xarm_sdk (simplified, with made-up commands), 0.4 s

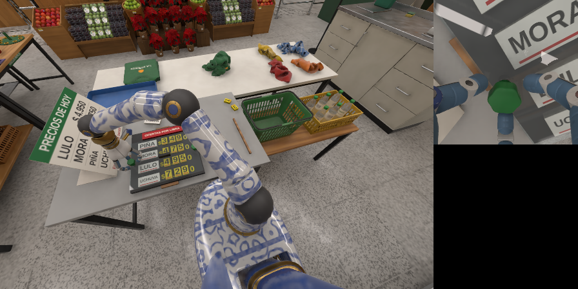R 419 421 57, -2 0 -100, -87 -49 2, 41, tips 0 -29 147, 25 14 146, -25 14 146. Base. Camera 8 130 669, 52 -17 -84, -30 -95 0
arm.set_servo_cartesian([419.2, 421.1, 56.9, 178.7, 0.5, -60.5])
arm.set_gripper_position(248)
arm.move_thumb(0.0, -28.9, 146.6)
arm.move_index(24.9, 14.4, 146.1)
arm.move_middle(-24.8, 14.1, 146.5)
base.move(0.0, 0.0, 0.0)

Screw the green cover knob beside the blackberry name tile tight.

arm.set_servo_cartesian([418.9, 421.1, 56.5, 178.9, 0.6, -60.5])
arm.set_gripper_position(230)
arm.move_thumb(0.0, -25.9, 146.5)
arm.move_index(23.9, 13.4, 146.1)
arm.move_middle(-22.8, 13.1, 146.5)
base.move(0.0, -0.2, 0.0)
